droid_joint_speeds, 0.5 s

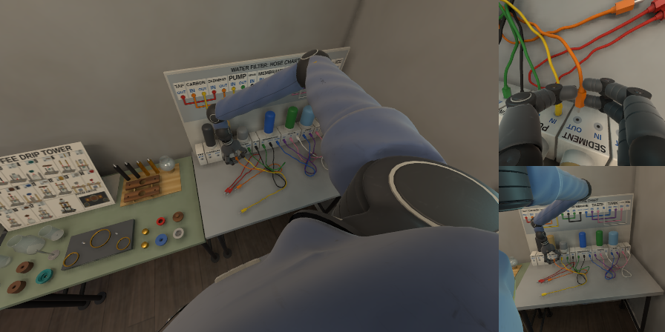R joints 84 42 -115 94 -74 -13 64, 728 -376 85, -3 -24 -97, 17 96 -24, 7, tips 0 -18 158, 15 10 160, -15 14 160. Torso joints 874. Base. Head -34 52. Camera 118 -51 903, 51 -35 -79, -57 -82 0

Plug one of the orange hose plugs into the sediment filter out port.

[-0.06, -0.16, -0.05, -0.33, 0.01, 0.05, -0.07, 1.00, 0.000, 0.000, 0.000, 0.000, 0.000, 0.000, 0.000, 0.000, 0.000, 0.006, 0.000, 0.000, -0.002, 0.00, 0.00]
